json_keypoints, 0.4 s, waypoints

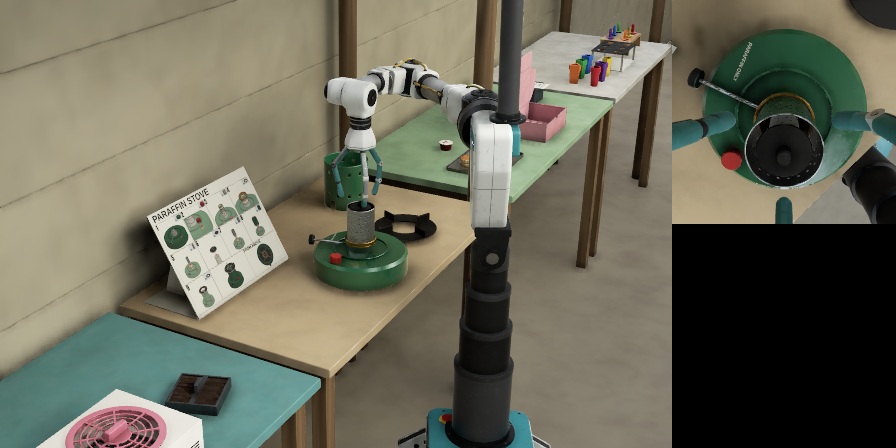R 354 -212 228, 0 0 -100, -97 26 0, 93, tips 0 -53 199, 46 26 199, -46 26 199. Base. Camera 223 2325 1288, 7 -91 -41, -100 -7 -1
{"arm": {"points": [353.5, -211.9, 347.8, 408.7, -226.4, 228.0, 299.5, -197.2, 227.5], "thumb": [0.0, -53.3, 199.2], "index": [45.7, 26.4, 199.5], "middle": [-45.5, 26.3, 199.5]}, "base": [0.0, 0.0, 0.000]}

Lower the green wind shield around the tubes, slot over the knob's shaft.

{"arm": {"points": [368.8, -319.9, 376.6, 447.7, -341.0, 256.7, 290.2, -298.7, 256.6], "thumb": [0.0, -80.5, 199.3], "index": [69.8, 40.5, 199.6], "middle": [-69.8, 40.6, 199.6]}, "base": [0.0, -0.1, 0.000]}
